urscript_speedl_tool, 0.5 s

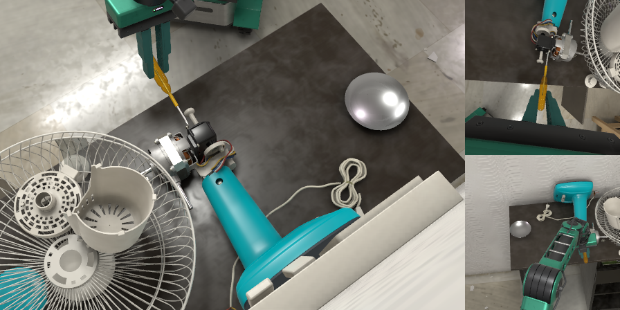R -139 811 466, -7 97 -21, -84 -18 -51, 17. Camera 901, 0 94 35, 100 0 0

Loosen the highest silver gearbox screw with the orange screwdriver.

speedl(in_tool([0.001, 0.008, 0.004, 1.17, 0.00, 0.34]), a=5)
rq_move(255)
